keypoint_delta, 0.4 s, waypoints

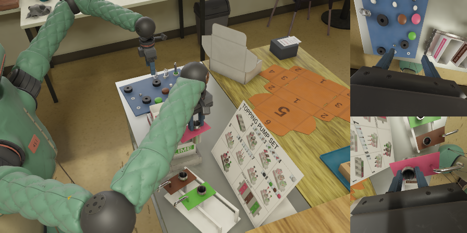R 25 803 827, 0 100 0, -84 0 -54, 33. L -168 874 1296, 0 100 -1, 33 -1 -94, 72. Camera 1082, -4 68 74, 100 6 0

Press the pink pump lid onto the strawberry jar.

R463491595496501495502500507 L475505571501501501501500501
